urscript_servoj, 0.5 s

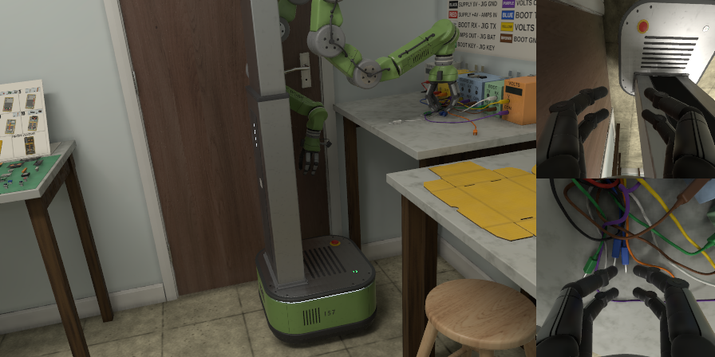R joints -1 -8 42 80 116 152 163, 473 -187 889, 0 0 -100, 70 -72 0, 21, tips 18 -18 147, 18 19 147, -18 18 146, -18 -19 147. L joints -9 -36 -8 98 159 81 -105, 56 192 600, -25 0 -97, 0 -100 0, 50, tips 18 33 146, 18 -33 146, -18 -33 146, -18 33 146. Torso joints 748. Base. Camera -407 -1714 1305, 14 93 -35, 98 -19 -10
servoj([-0.0255, -0.1382, 0.7302, 1.4034, 2.0308, 2.6592, 2.8531]) # right
rq_move(213) # right
set_thumb([0.018, -0.018, 0.147]) # right
set_index([0.018, 0.019, 0.147]) # right
set_middle([-0.018, 0.018, 0.146]) # right
set_ring([-0.018, -0.019, 0.147]) # right
servoj([-0.1553, -0.6214, -0.1443, 1.7112, 2.7790, 1.4119, -1.8372]) # left
rq_move(154) # left
set_thumb([0.018, 0.033, 0.146]) # left
set_index([0.018, -0.033, 0.146]) # left
set_middle([-0.018, -0.033, 0.146]) # left
set_ring([-0.018, 0.033, 0.146]) # left
set_torso([0.748])
set_base([0.000, 0.000, 0.0000])

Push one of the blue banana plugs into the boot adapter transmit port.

servoj([-0.0323, -0.1365, 0.7281, 1.4039, 2.0296, 2.6576, 2.8600]) # right
set_thumb([0.018, -0.018, 0.146]) # right
set_ring([-0.018, -0.018, 0.147]) # right
rq_move(153) # left
set_index([0.018, -0.033, 0.147]) # left
set_middle([-0.018, -0.033, 0.147]) # left
set_ring([-0.018, 0.033, 0.147]) # left
set_base([0.000, 0.000, -0.0001])
